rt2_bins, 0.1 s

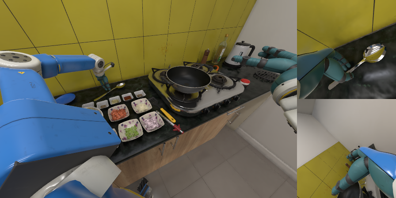R 541 -18 1294, 55 83 3, 83 -56 6, 96, tips 15 -12 123, 21 106 124, 4 106 125. L 461 652 941, 2 -38 -93, -14 -92 37, 20, tips 15 -29 125, 21 -64 126, 4 -64 125. Base. Head 35 42. Camera 121 50 1399, 61 43 -67, 57 -82 0

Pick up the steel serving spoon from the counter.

0 128 128 128 128 128 128 0 128 128 128 128 128 128 128 128 128 128 128 126 128 128 128 203 128 128 128 128 128 128 128 128 128 128 128 128 128 128
